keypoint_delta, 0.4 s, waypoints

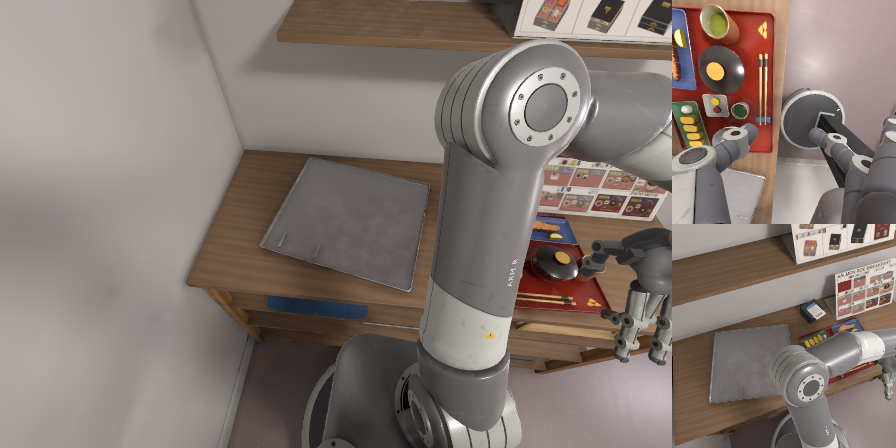R 540 540 213, 0 100 0, -7 0 -100, 69, tips 0 -47 174, 30 125 157, 0 45 176, -30 124 157. Base. Camera 766, 0 82 57, 100 0 0

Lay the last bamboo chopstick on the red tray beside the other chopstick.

done
